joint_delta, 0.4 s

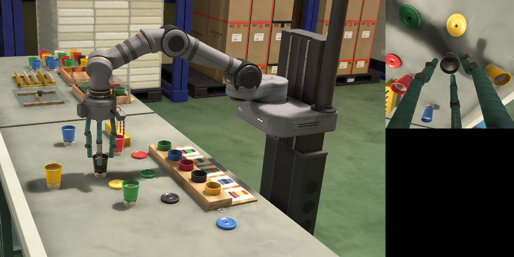R joints -17 22 58 58 -21 75 -6, 696 6 68, 0 0 -100, 34 94 0, 64. Torso joints 787. Base. Camera 1111 1427 706, -44 -83 -34, -89 44 6

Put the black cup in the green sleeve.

R500500500500500500500481 B500500500
